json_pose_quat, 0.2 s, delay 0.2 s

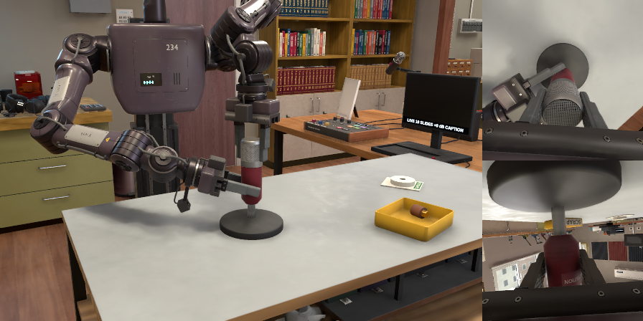R 625 117 894, 32 91 -26, -94 33 0, 46. L 622 112 972, 0 0 -100, 78 62 0, 48. Base. Camera 1501 -214 1212, -91 31 -26, 32 95 0
{"right": {"position": [0.625, 0.117, 0.894], "rotation": [0.497, -0.459, 0.646, 0.354], "gripper": 0.046}, "left": {"position": [0.622, 0.112, 0.972], "rotation": [0.002, 0.434, 0.901, -0.001], "gripper": 0.048}, "base": [0.000, 0.000, 0.000]}

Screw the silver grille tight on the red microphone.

{"right": {"position": [0.626, 0.117, 0.894], "rotation": [0.496, -0.459, 0.648, 0.351], "gripper": 0.038}, "left": {"position": [0.621, 0.113, 0.972], "rotation": [0.001, 0.796, 0.605, -0.001], "gripper": 0.042}}
